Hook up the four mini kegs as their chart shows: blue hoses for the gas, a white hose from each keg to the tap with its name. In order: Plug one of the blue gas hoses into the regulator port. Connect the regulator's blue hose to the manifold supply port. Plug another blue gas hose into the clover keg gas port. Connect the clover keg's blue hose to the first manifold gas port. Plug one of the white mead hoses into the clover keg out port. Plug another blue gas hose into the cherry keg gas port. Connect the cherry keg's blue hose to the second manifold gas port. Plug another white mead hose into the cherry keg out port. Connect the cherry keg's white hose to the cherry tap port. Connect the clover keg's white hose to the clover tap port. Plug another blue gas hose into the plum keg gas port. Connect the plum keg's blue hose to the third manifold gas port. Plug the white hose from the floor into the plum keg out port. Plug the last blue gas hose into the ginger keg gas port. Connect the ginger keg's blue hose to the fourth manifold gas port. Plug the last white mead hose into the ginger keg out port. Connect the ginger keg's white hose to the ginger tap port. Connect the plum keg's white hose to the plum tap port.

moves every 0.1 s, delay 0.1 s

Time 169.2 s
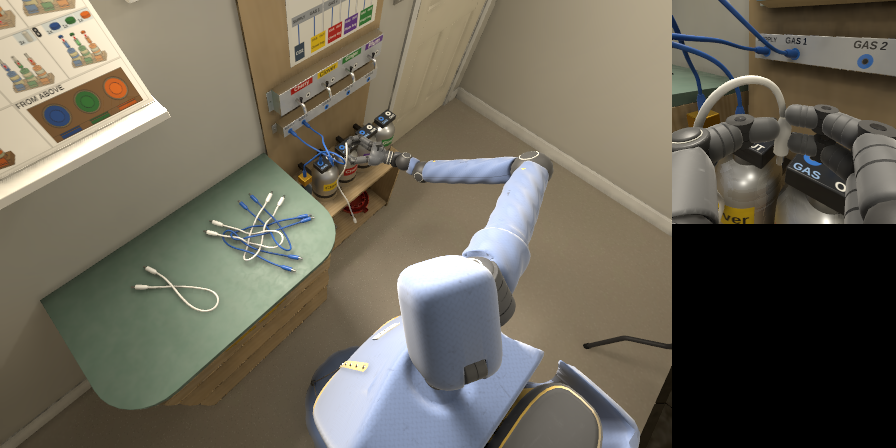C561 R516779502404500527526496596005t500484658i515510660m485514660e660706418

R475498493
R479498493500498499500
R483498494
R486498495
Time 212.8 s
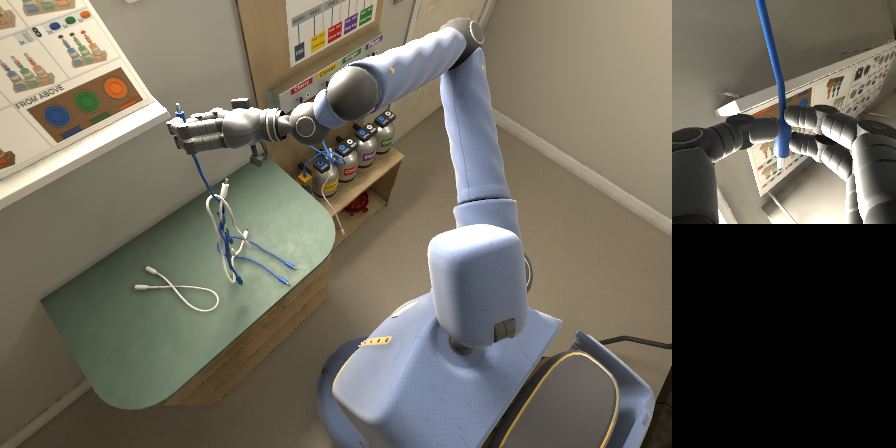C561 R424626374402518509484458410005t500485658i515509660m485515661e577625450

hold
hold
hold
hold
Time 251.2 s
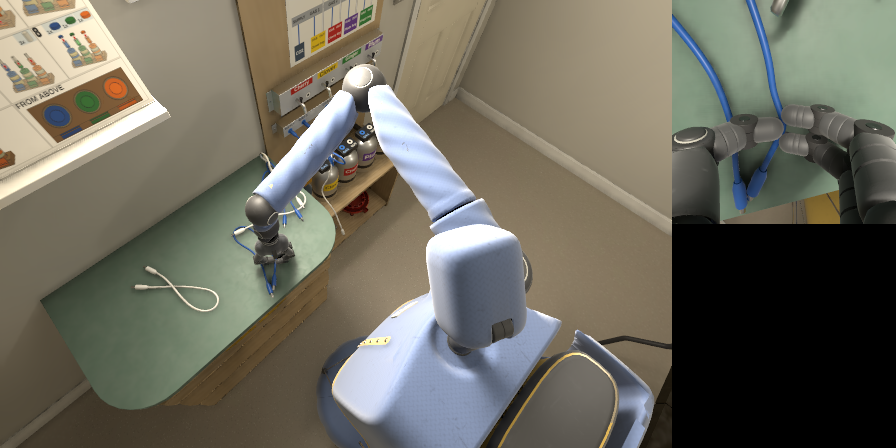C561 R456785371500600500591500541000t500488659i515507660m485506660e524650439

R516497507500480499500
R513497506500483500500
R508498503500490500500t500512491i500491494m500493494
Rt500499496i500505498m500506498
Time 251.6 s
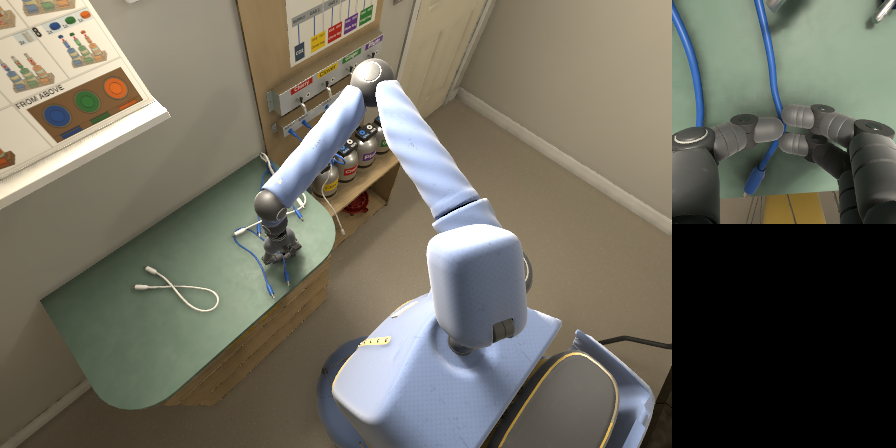C561 R461785374500600500579500561000t500488659i515507660m485506660e529648441

Rt500489500i500515500m500516500
Rt500486501i500517500m500517501
Ri500513501m500514501
Rt500495500i500505501m500506501
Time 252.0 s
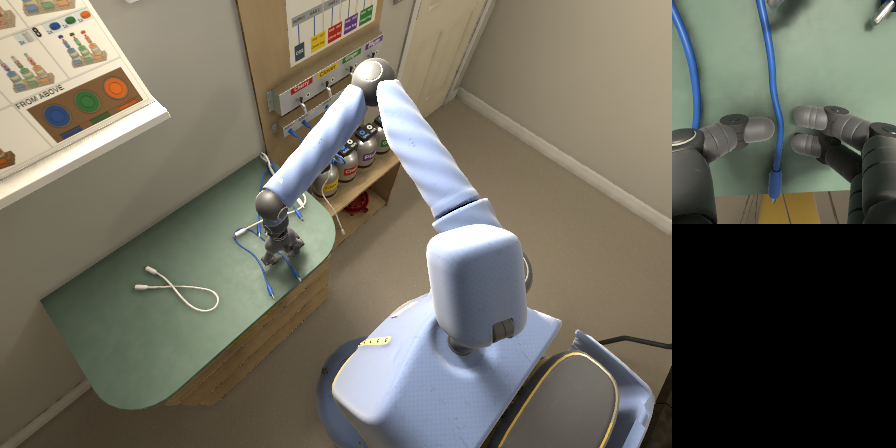C561 R461785374500600500579500561024t500476659i515523660m485522660e529648441

hold
Rm500499500
Rt500501500m500499500
hold
R500494498
R500487498
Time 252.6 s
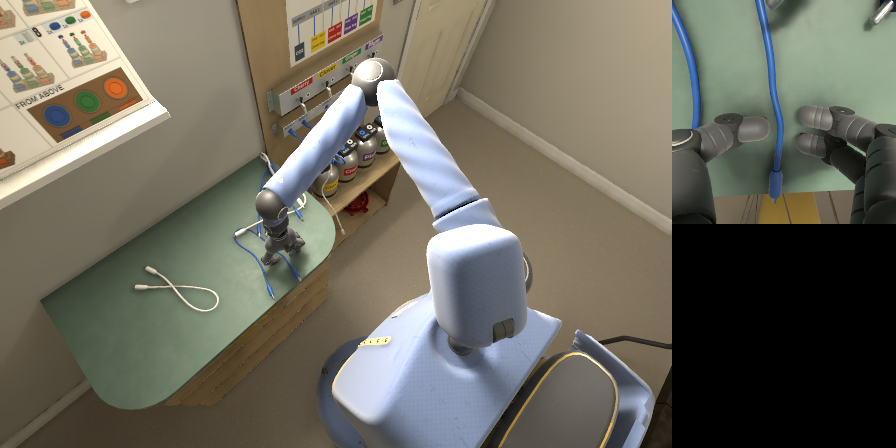C561 R461785374500600500579500561026t500475659i515524660m485524660e529647441

R502477495e505483498
R505469491
R511463480500499500500
R517462470
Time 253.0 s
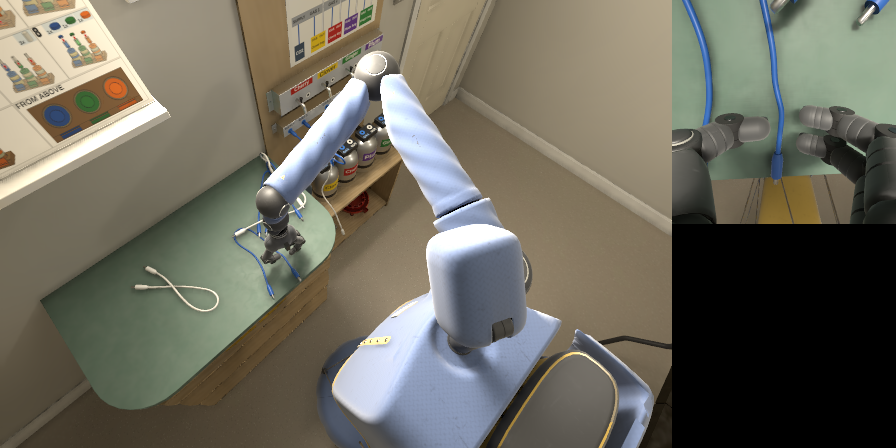C561 R462777373500600500579500561026t500475659i515524660m485524660e530641440

R522463463500499499500
R523464461500498499500e498473490
R519471466e498477491
R513479475e498485493
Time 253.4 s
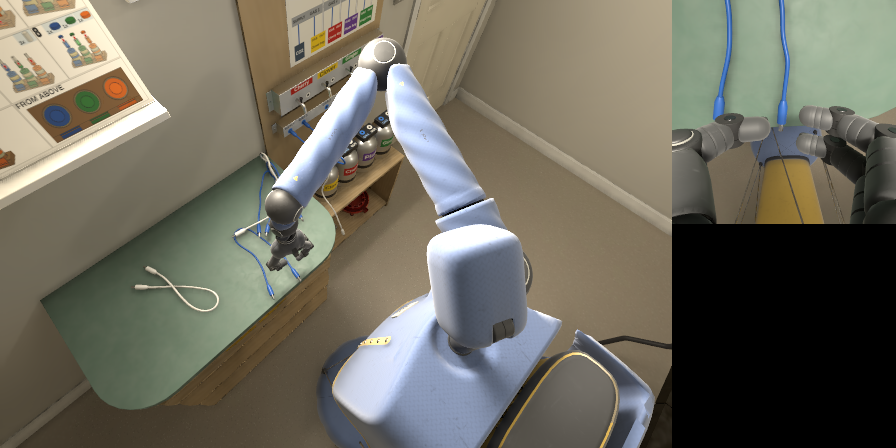C561 R472760358499600501578500563026t500475659i515524660m485524660e530627436

R507490486e500495498
hold
hold
hold
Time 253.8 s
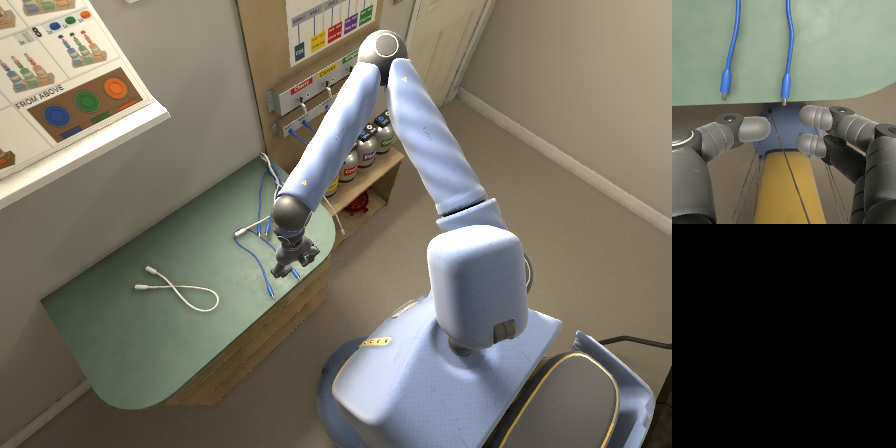C561 R475756354500600500577500563026t500475659i515524660m485524660e530626435

R498509501
R496520504500501500500
R494534508500502500500
R493542510500502500500i500499500e493534509
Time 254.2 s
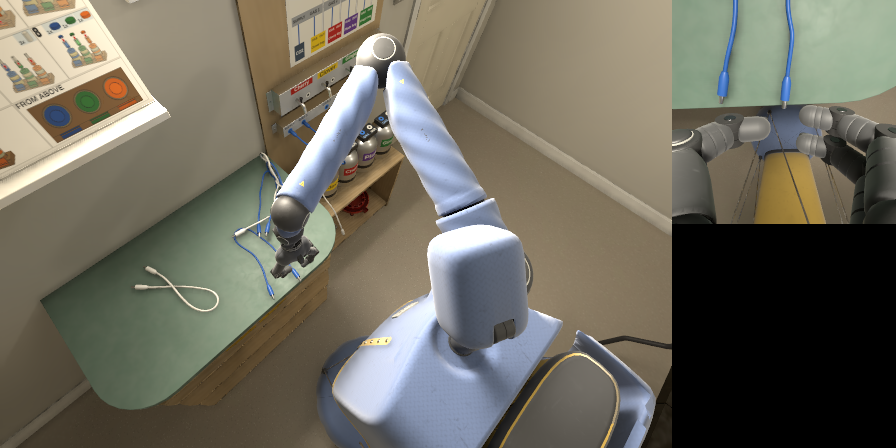C561 R474760355500600500578500563026t500475659i515524660m485524660e529629436

R494543509500502500500t500502499i500498499m500498499e493533507
R496537507500502500500t500499500i500499500m500499500
R498529504t500501500
R499521501
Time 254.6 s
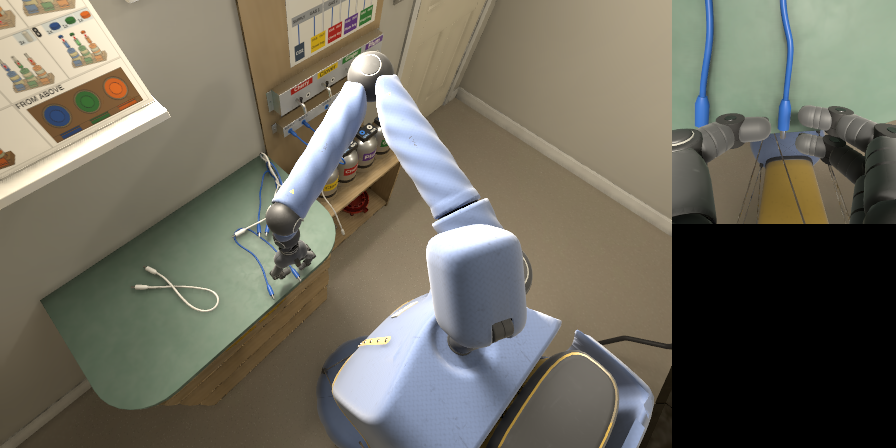C561 R471779359501600499580499560025t500475658i515522660m485523660e525645438

R500515499
R500511498
hold
hold
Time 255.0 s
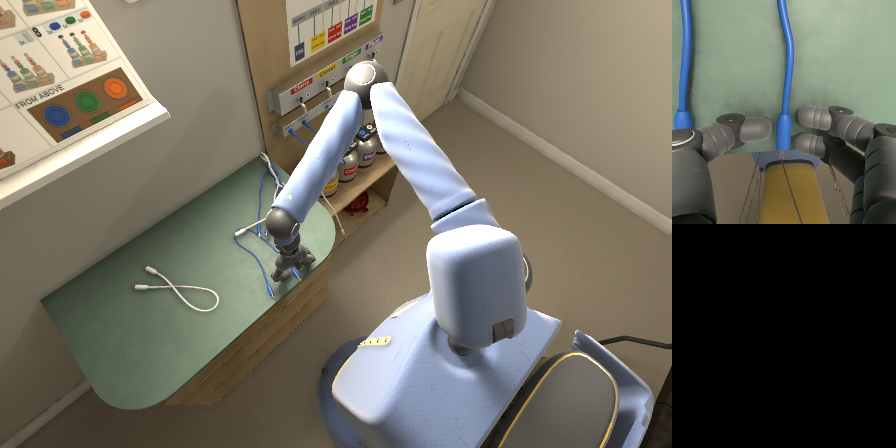C561 R471785359501600499580500560024t500476658i515523660m485523660e523649439

R500499499
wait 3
Ri500499500m500499500
R500500498t500503499i500497499m500498499
R500501498t500501500i500499500m500499500
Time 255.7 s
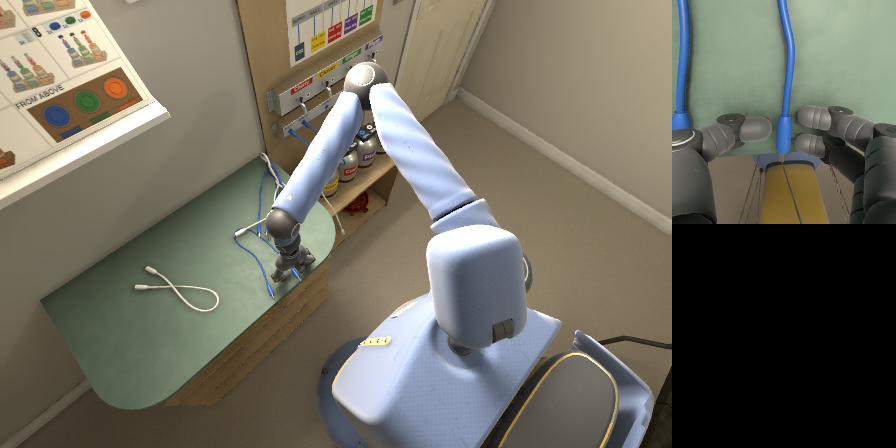C561 R471786359501600500580500560022t500477658i515522660m485522660e523649439

R500501499
R500501499
hold
R500500499
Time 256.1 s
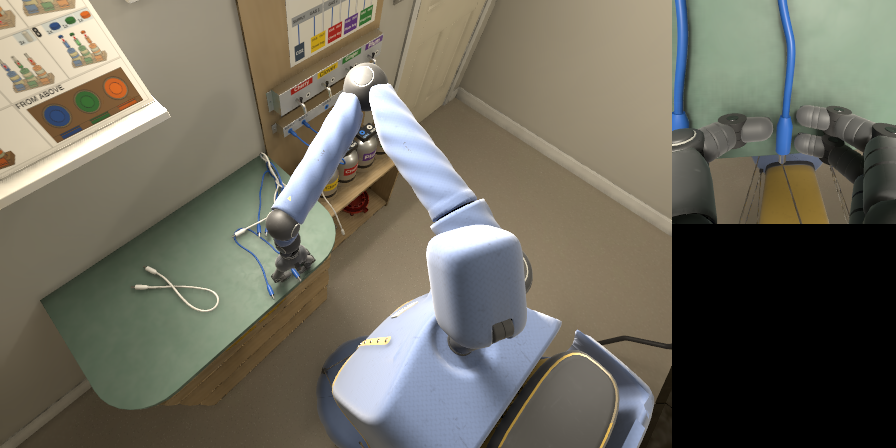C561 R471786359501600500580500560021t500478658i515521660m485522660e523650439

R500500499
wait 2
Rt500504500i500495500m500495500
hold
Ri500495500m500495500
Rt500503500i500495500m500495500
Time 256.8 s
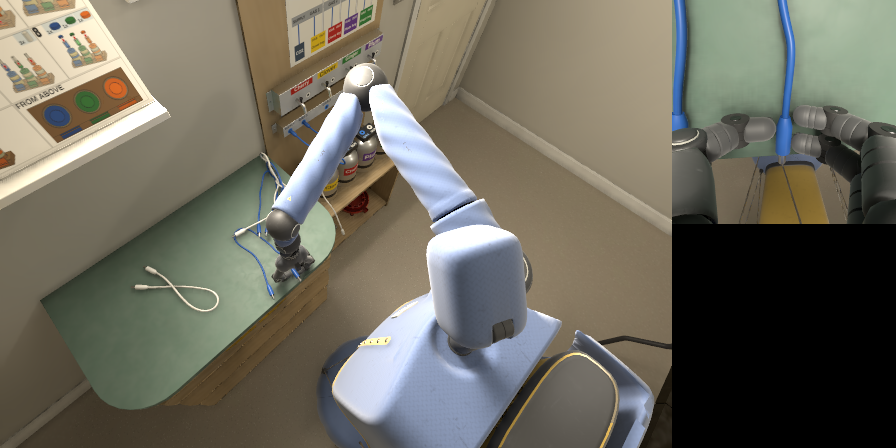C561 R471787359501600500580500560014t500481658i515517660m485517660e523650439

R500500499i500495500m500499500
Rt500498500i500495500m500501500
Rt500499500i500499500m500499500
Rt500506497i500495498m500494498
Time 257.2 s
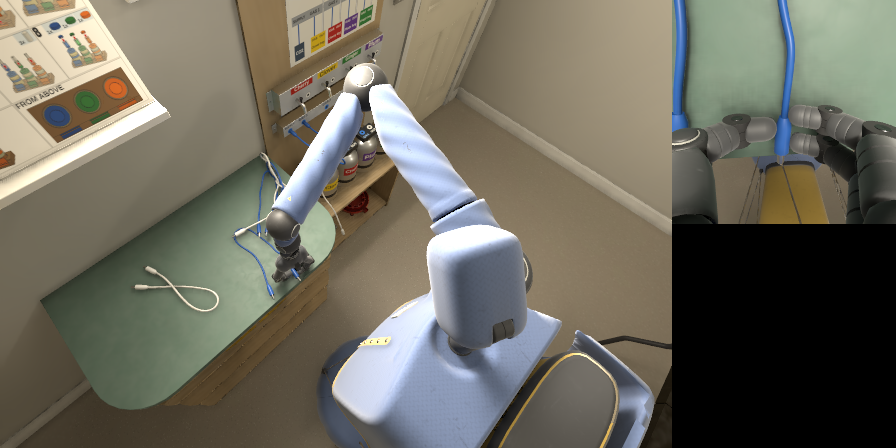C561 R471787359501600500580500560012t500480658i515513660m485517660e523650439

Rt500514493i500491495m500488495
Rt500518490i500487492m500485492
hold
R500499498i500486493
